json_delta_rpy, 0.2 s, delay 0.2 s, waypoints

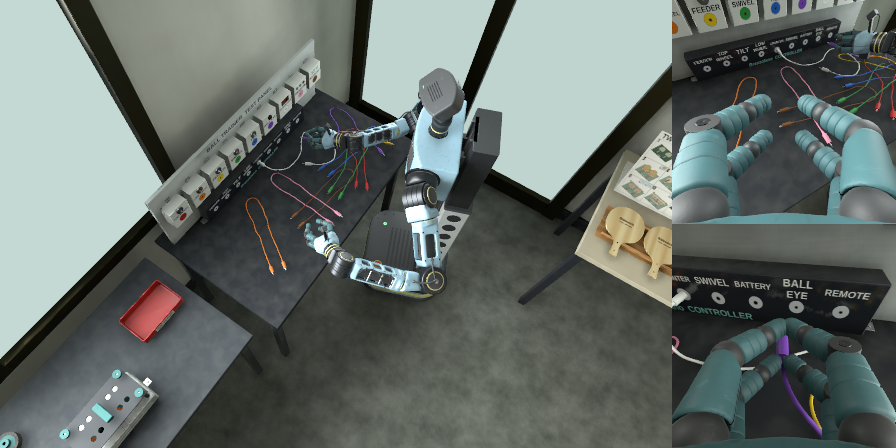R 552 -151 85, 93 -17 -33, -18 -98 0, 0, tips 19 -3 131, 19 6 132, -19 6 130, -19 -9 131. L 402 359 254, 58 -69 -42, -76 -64 0, 22, tips 19 19 131, 19 -19 131, -19 -19 131, -19 19 131. Base. Camera 211 1068 1731, 7 -45 -89, -98 -21 3

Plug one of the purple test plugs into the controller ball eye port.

{"right": {"position": {"x": 29.3, "y": -7.0, "z": -17.2}, "rotation": {"roll": -0.7, "pitch": -4.3, "yaw": -11.4}, "grip": 0.01, "thumb": {"thumb_x": 0.0, "thumb_y": 23.3, "thumb_z": -14.5}, "index": {"index_x": 0.0, "index_y": -35.4, "index_z": -25.7}, "middle": {"middle_x": 0.0, "middle_y": -31.8, "middle_z": -21.7}, "ring": {"ring_x": 0.0, "ring_y": 32.0, "ring_z": -20.8}}, "left": {"position": {"x": -0.1, "y": -0.4, "z": 0.2}, "index": {"index_x": 0.0, "index_y": -0.2, "index_z": 0.1}, "middle": {"middle_x": 0.0, "middle_y": -0.2, "middle_z": 0.1}, "ring": {"ring_x": 0.0, "ring_y": 0.1, "ring_z": 0.0}}, "base": {"forward": -0.2, "left": -0.5, "turn_left": 0.0}}
